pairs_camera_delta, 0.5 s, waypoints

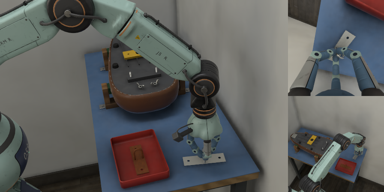R 171 164 1021, 10 81 57, -4 -57 82, 1, tips 0 -7 146, 9 4 146, -8 4 146. Base. Camera 767, -10 -82 -57

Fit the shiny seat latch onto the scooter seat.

position x=-6 y=-55 z=-38 grip=-1 thumb thumb_x=+0 thumb_y=+6 thumb_z=-3 index index_x=-11 index_y=-5 index_z=-6 middle middle_x=+10 middle_y=-5 middle_z=-6 | base forward=+0 left=+0 turn_left=+0.0
